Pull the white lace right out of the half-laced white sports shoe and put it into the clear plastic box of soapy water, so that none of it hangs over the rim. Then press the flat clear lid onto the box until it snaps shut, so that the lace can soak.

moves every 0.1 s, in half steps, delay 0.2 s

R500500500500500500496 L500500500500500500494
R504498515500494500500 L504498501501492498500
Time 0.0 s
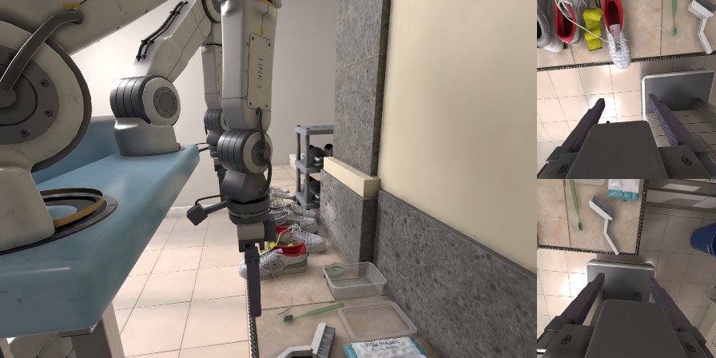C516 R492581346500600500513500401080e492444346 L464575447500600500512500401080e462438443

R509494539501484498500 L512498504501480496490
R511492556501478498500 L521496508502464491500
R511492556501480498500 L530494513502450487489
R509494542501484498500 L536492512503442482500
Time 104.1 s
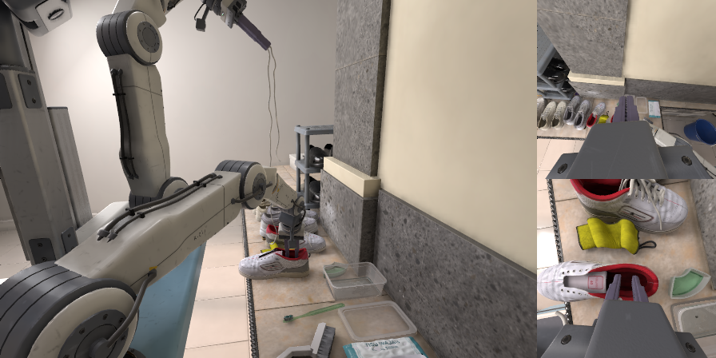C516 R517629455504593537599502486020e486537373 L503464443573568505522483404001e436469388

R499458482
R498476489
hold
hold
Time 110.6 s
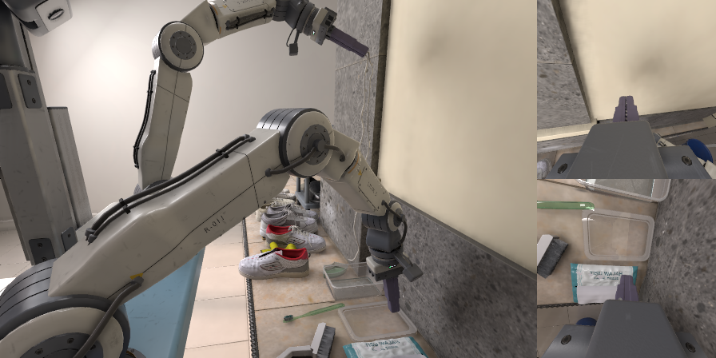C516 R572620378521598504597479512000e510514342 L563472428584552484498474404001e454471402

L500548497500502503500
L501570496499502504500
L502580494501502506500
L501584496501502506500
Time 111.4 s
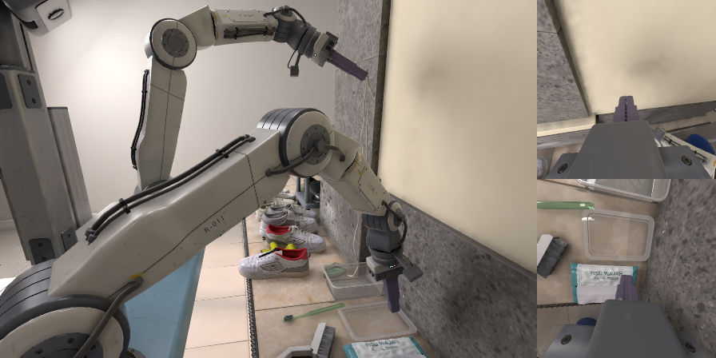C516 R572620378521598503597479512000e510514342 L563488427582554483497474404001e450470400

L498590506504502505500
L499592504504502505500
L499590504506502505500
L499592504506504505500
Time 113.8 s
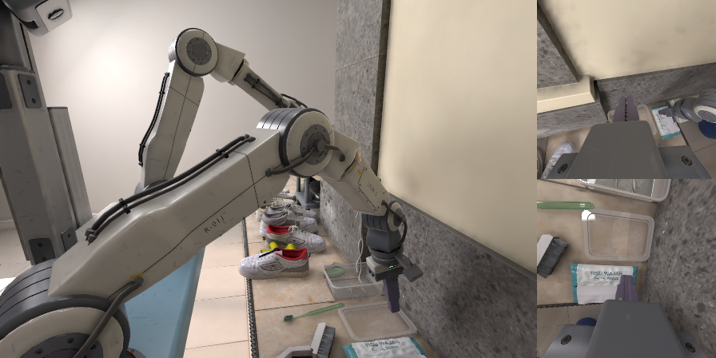C516 R572620378521598504597479512000e510514342 L563552429574565483492484402001e462474406

L499590502507500508500
L499590502507500508500
L499590502508500506500
L500588500510500507500
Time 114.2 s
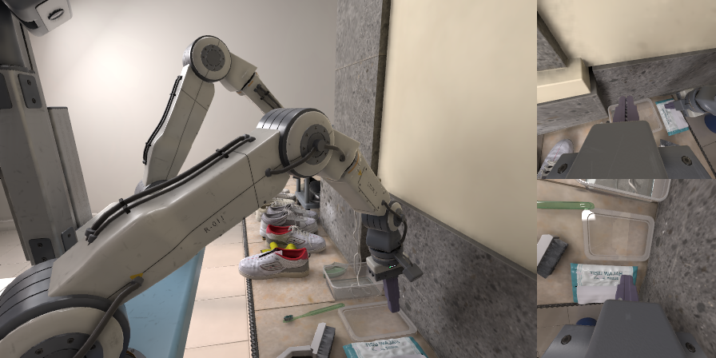C516 R572620378521598504597479512000e510514342 L563566429571569485492487401001e468477410

L498588499508500509500
L498588499508500509500
L498590499507500510500
L500590500509498512500
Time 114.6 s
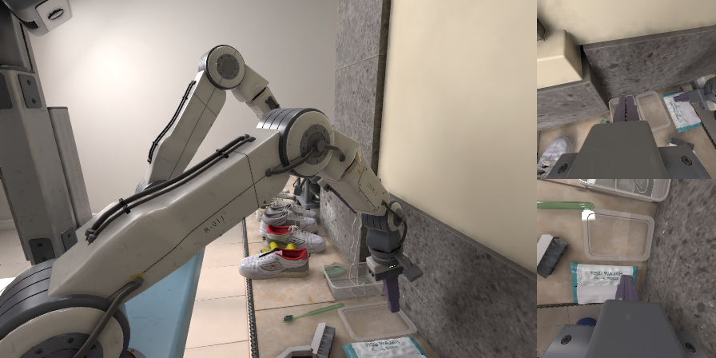C516 R572620378521598504597479512000e510514342 L563581429568572488492491401001e476481413

L500590500509498512500
L500588500509498512500
L499588502509498512500
L500588500509496512500
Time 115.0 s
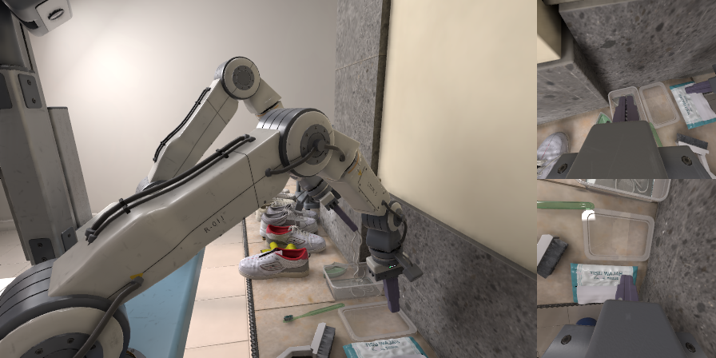C516 R572620378521598504597479512000e510514342 L563595429564576492493495400001e484487415

L498588499509496512500
L498584499510496510500
L497580500510498510500
L500574500508498509500
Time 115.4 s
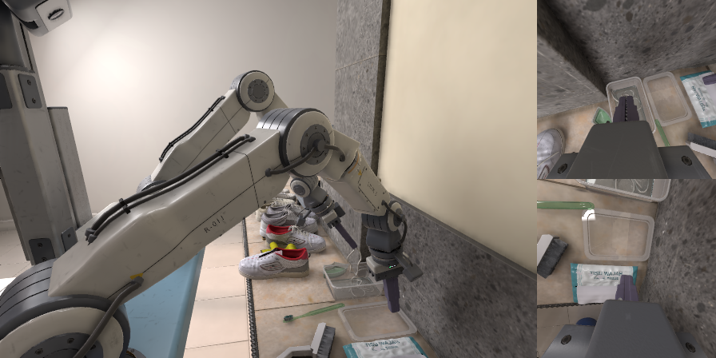C516 R572620378521598504597479512000e510514342 L563608429560580496495499400001e492494416

L499572502508498509500
L500570500507498508500
L500570500507498508500
L500566500507498508500
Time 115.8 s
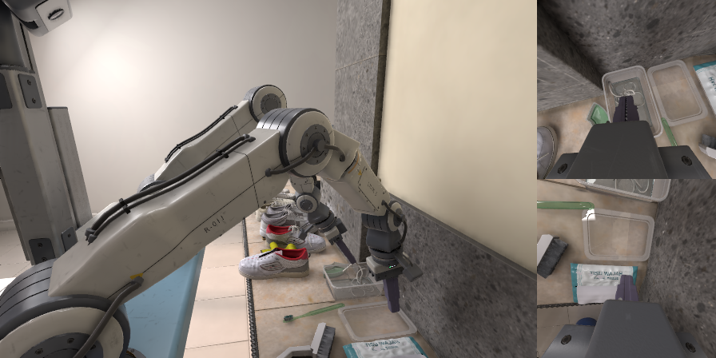C516 R572620378521598504597479512000e510514342 L563622429555584501496504400001e499502417

L500560500508498506500
L498542499506498505500
hold
hold
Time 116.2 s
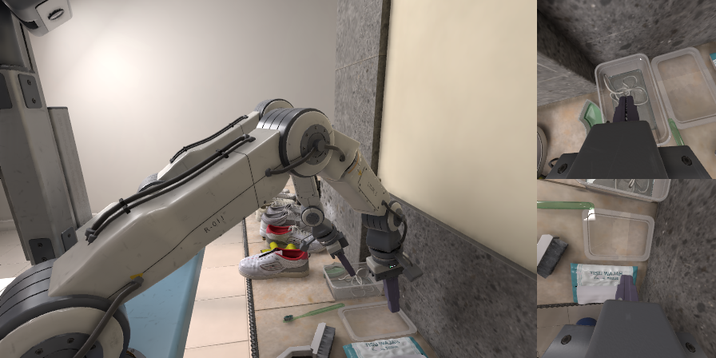C516 R572620378521598504597479512000e510514342 L563633429551586505497508400001e505510416

hold
hold
hold
L500500500500500500521
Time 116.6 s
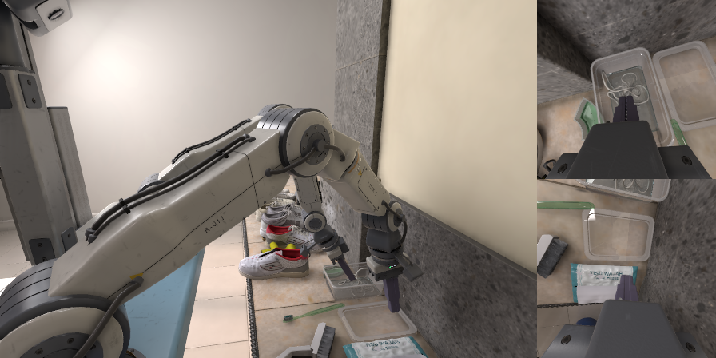C516 R572620378521598504597479512000e510514342 L563636429550586507498509400001e506512416

hold
hold
hold
L500498500
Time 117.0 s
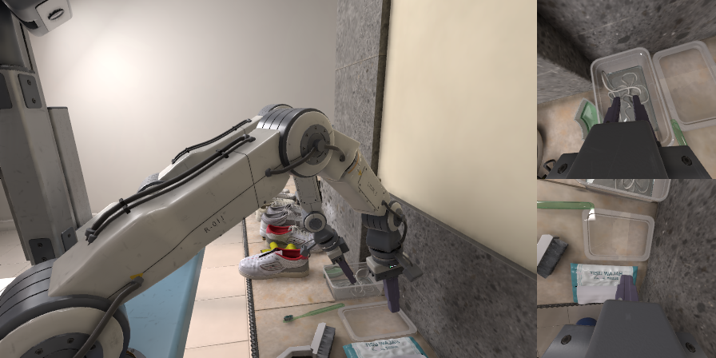C516 R572620378521598504597479512000e510514342 L563636429550586507498509400022e506512416

L498482499506504502500
L495460496516510505497
L494444491524520508500
L495440486528530513497
L496444482527542517500
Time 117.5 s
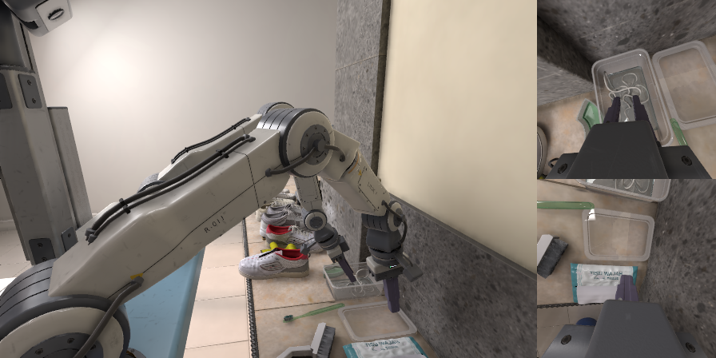C516 R572620378521598503597479512000e510514342 L563634429550586508496512401021e505510415

L500448480525548521497
L502456477521554523500
L506464475521558523496
L509476472519564524500
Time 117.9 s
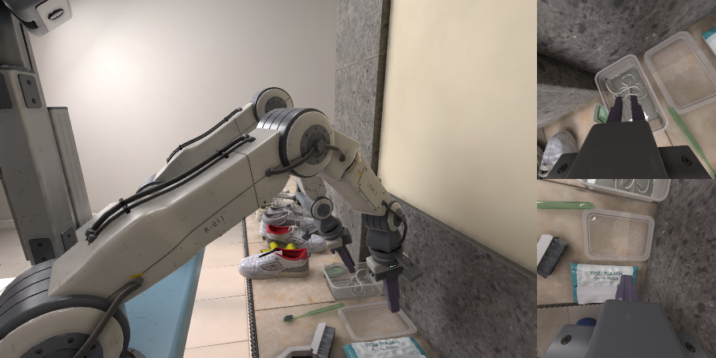C516 R572620378521598503597479512000e510514342 L562625426545589512475526407015e502502410

L511486468519568524497
L512492464520576527500
L514496461520584527500
L514500461519586524500
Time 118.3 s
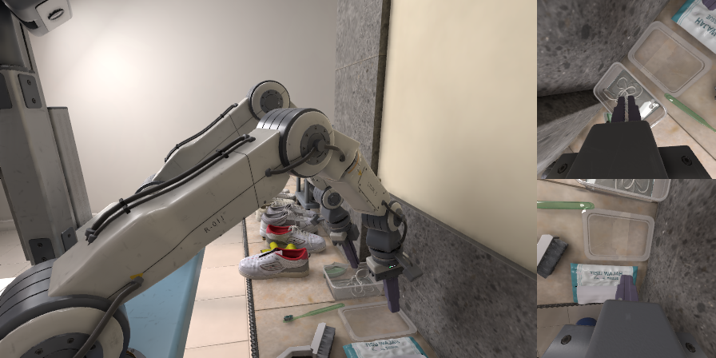C516 R572620378521598503597479512000e510514342 L563620422536593509442530424005e500500407

L513504465516582522495
L510506470513568517500
L508506476509554512500
L505504486505534506500
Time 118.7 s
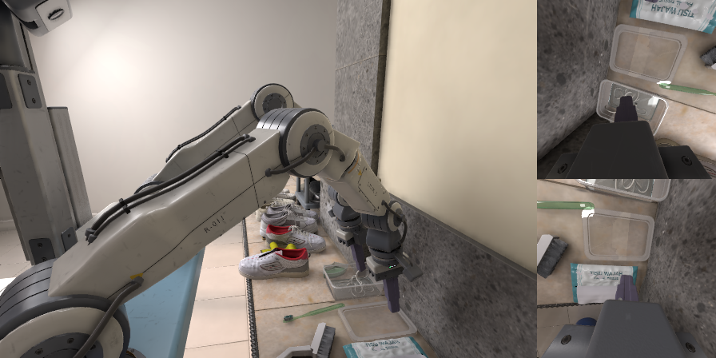C516 R572620378521598503597479512000e510514342 L566620416525597505411525462000e503502404

L503502492
hold
hold
hold
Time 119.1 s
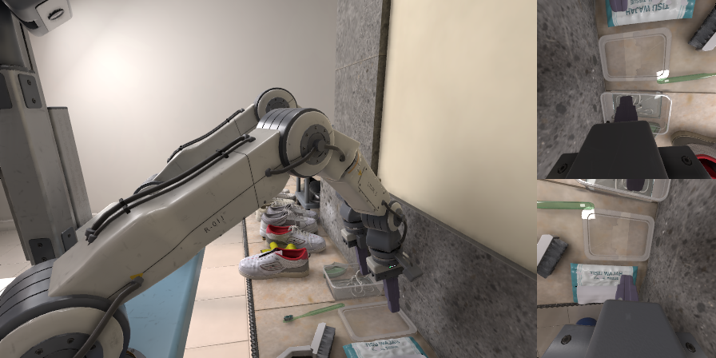C516 R572620378521598504597479512000e510514342 L567620413521598503403521485000e504504403

L481516489500500503500
L462534477499500504500
L442552464500502507500
L433562460498502509500
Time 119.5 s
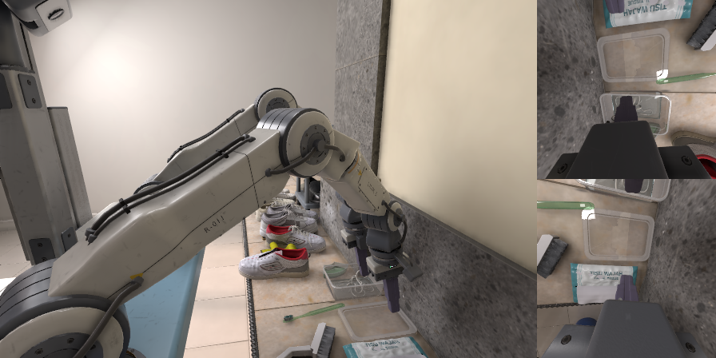C516 R572620378521598503597479512000e510514342 L565622412520598503403521486000e504504403

L429568458498502509500
L434570461498500509500
L451570472500500507500
L471564486500500507500
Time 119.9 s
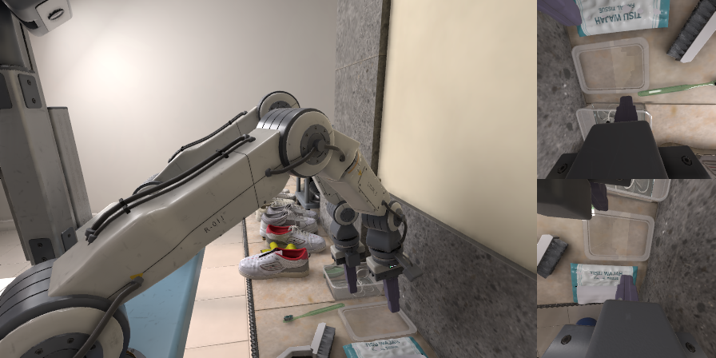C516 R572620378521598503597479512000e510514342 L555632406516599502402516487000e506506400

L486550502
R500504500 L494530515
R500524503 L502514524500500500500
R501550506 L511504528504500498500
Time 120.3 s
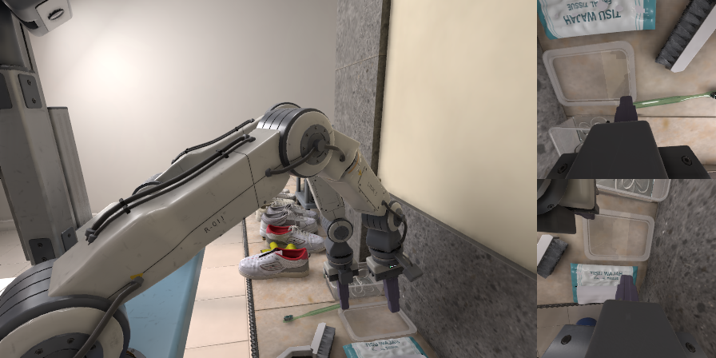C516 R572620378521598504597479512000e510514342 L550641403512599502402513487000e510512399

R501570508 L536500529508500496500
R500580510 L559498528515500494500
R500580507 L570498527516500492500
R500576503 L569498524518500493500
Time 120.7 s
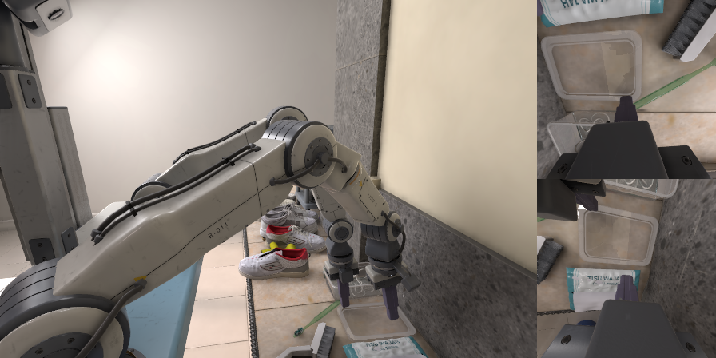C516 R572628379521598503597479512000e511518343 L553642408514599504402514487000e510514401

R501562498 L563496522516500492500
R502546494 L553498519515502494500
R500532493 L536504512
R501524496 L520510507
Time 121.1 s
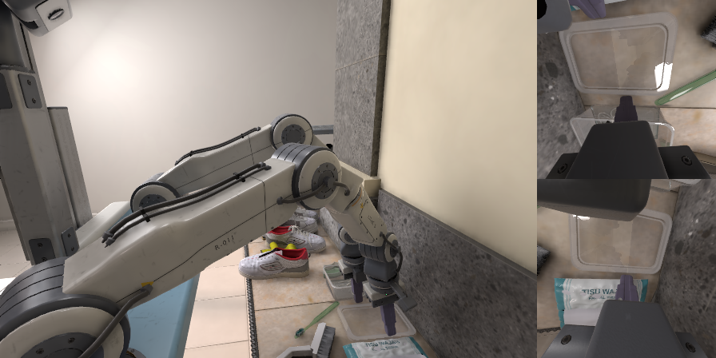C516 R572640379521598503597479512000e514527346 L564642412517598513402519489000e513518400

R501518498 L508514503
R501516498 L502514501
R500512500 L500512497496500499500
L500508493491500498500
